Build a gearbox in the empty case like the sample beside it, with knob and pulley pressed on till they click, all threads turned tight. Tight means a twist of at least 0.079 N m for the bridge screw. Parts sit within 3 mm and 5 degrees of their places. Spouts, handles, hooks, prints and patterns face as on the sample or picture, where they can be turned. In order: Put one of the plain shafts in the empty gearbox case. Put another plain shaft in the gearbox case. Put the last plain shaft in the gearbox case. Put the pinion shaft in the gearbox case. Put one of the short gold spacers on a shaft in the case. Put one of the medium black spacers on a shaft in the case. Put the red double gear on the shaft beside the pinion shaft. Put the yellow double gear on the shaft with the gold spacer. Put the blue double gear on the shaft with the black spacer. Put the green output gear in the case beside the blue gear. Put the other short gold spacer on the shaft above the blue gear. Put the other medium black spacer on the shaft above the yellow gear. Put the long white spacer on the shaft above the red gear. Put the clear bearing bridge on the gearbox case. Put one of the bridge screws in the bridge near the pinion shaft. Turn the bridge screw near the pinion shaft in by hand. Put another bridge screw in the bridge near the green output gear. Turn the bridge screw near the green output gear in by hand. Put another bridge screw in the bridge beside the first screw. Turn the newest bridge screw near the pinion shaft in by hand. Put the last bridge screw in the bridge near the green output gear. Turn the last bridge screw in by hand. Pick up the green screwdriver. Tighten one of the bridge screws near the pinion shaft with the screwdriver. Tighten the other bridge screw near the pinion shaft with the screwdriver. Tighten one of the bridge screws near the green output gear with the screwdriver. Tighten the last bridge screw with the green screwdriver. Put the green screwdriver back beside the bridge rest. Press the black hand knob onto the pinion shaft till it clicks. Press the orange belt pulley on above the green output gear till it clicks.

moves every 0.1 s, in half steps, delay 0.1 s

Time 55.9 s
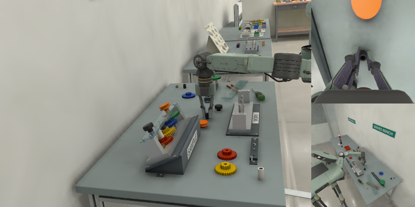C519 R543638595500600500405500531015e609577532

R518420499
R526416500
R535420499
R555432499e530478487
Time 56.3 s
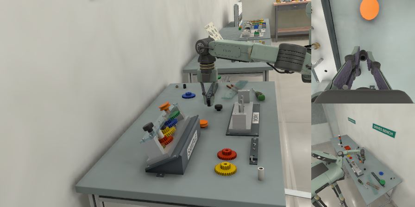C519 R547622595499600500405499531015e612570533

R577448498e537498473
R595472499e546502467
R606488499
R606498497
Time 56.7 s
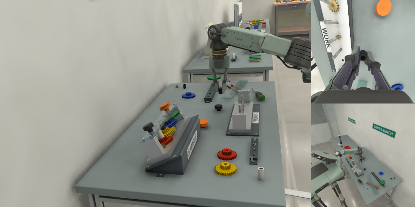C519 R563610595499600500405499531015e621567527

R598504497
R565518500
R530528501
R510522502
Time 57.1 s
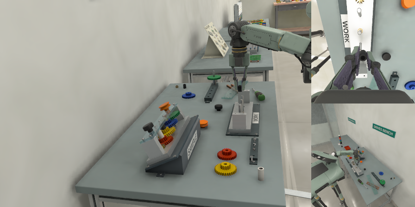C519 R582611594499600500405499531015e632568521

hold
hold
R500500500
R500502500
R500508500
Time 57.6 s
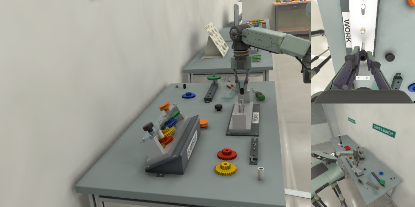C519 R583614594500600500405500531015e633569520

R500514500
R500514500
R500516500
R500524498
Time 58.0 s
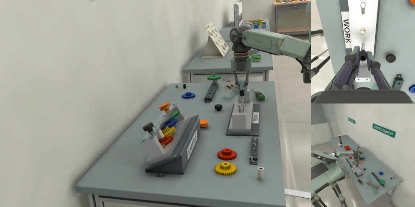C519 R583616594500600500405500531015e632570520

R500534500
R500542500
R500544500
R500544500
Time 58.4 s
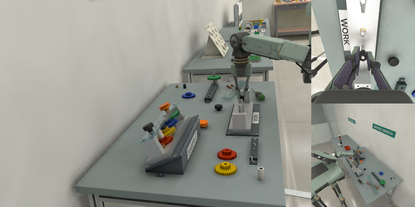C519 R583623594500600500405500531015e632573519

R500542500
R500534500
R502526500
R500514500
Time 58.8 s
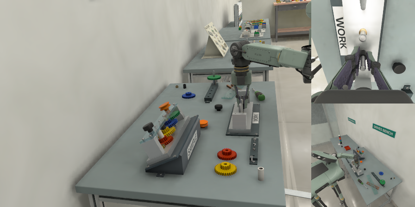C519 R583632594500600500405500530015e631577518

R500504500
hold
hold
R500500500500500500512
hold
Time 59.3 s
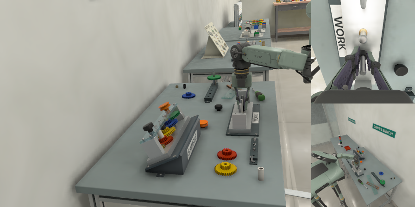C519 R583634594500600500405500531015e631577518

hold
hold
hold
hold
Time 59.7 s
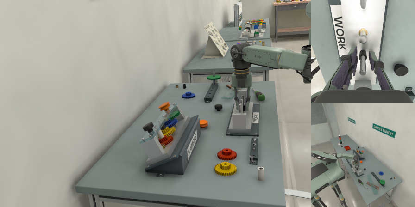C519 R583634594500600500405500531028e631577518

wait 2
R500480500500500500518
R500458500
R500436500
R498424498
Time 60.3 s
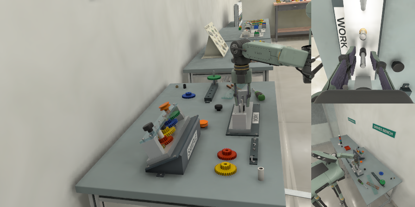C519 R583628594500600500405500531039e632576518

R494420487
R490426474e517472505
R478452446
R465480417
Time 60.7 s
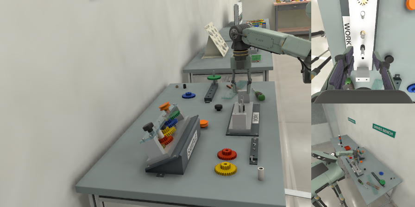C519 R582612590499600500405499531046e634570519

R459498400
R460500398
R461500401e524514488
R459502400e531486497
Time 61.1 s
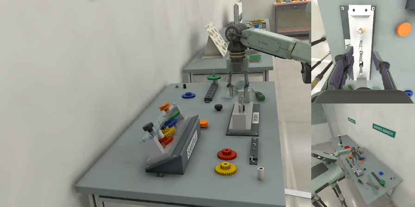C519 R573610570500600501405500531046e640574515

R458502398e527484498
R458500396
R458502398
R460502398
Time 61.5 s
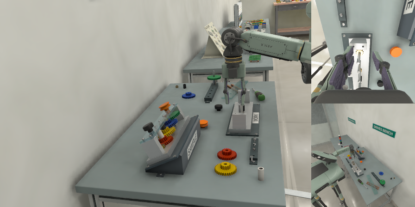C519 R564610547500600501405500531046e645574514

R459502400
R459504402
R459516402
R461528405
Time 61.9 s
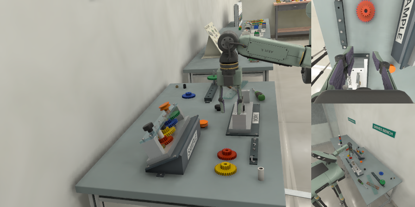C519 R556611526500600501405500531046e642576514

R464544419498500500500e481508505
R471556430e485500506
R476564448
R482568459
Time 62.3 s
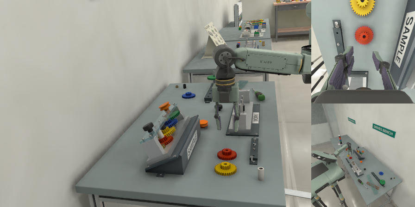C519 R549621509501600501405501531046e637578515

R488560472
R492544485
R495524493
hold
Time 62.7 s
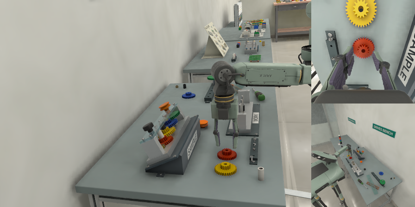C519 R547632504501600500405500531046e635584514

hold
hold
hold
R500512500500502500500
R500526500500504500500
